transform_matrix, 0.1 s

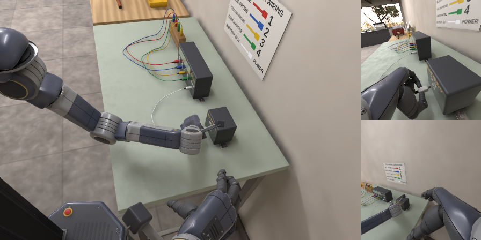R 520 -85 349, -8 69 -72, 89 38 27, 96, tips 15 -12 123, 21 106 124, 4 106 125, -13 107 122, -28 104 102. L 604 290 36, 44 23 -87, 29 -95 -10, 3, tips 18 -33 106, 19 -57 108, 7 -45 65, -10 -43 57, -22 -42 52. Base. Camera 446 -270 800, 7 63 -78, 100 -3 7
right matrix: -0.458 0.885 -0.076 0.520 0.615 0.378 0.692 -0.085 0.641 0.270 -0.718 0.349; gripper: 0.096; thumb: 0.015 -0.012 0.123; index: 0.021 0.106 0.124; middle: 0.004 0.106 0.125; ring: -0.013 0.107 0.122; little: -0.028 0.104 0.102
left matrix: 0.849 0.293 0.441 0.604 0.209 -0.951 0.229 0.290 0.486 -0.102 -0.868 0.036; gripper: 0.003; thumb: 0.018 -0.033 0.106; index: 0.019 -0.057 0.108; middle: 0.007 -0.045 0.065; ring: -0.010 -0.043 0.057; little: -0.022 -0.042 0.052
base: 0.000 0.000 0.000

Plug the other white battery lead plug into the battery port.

right matrix: -0.459 0.885 -0.075 0.520 0.616 0.378 0.691 -0.085 0.640 0.271 -0.719 0.349
left matrix: 0.856 0.259 0.448 0.608 0.179 -0.960 0.214 0.292 0.485 -0.103 -0.868 0.035; gripper: 0.000; thumb: 0.018 -0.035 0.105; index: 0.019 -0.053 0.106; little: -0.021 -0.042 0.051
